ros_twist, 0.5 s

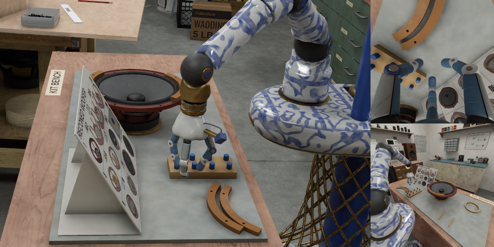R 466 392 91, 0 -1 -100, 98 18 0, 44, tips 0 -30 147, 26 15 147, -26 15 147. Base. Camera 660 1609 796, -13 -89 -43, -99 11 7

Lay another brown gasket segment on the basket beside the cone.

twist: {linear: {x: -0.078, y: 0.123, z: -0.080}, angular: {x: 0.00, y: 0.00, z: -0.10}}
gripper: {position: 0.044}
thumb: {thumb_x: 0.000, thumb_y: 0.000, thumb_z: 0.000}
index: {index_x: 0.000, index_y: 0.000, index_z: 0.000}
middle: {middle_x: 0.000, middle_y: 0.000, middle_z: 0.000}
cmd_vel: {linear: {x: 0.000, y: 0.000}, angular: {z: 0.000}}
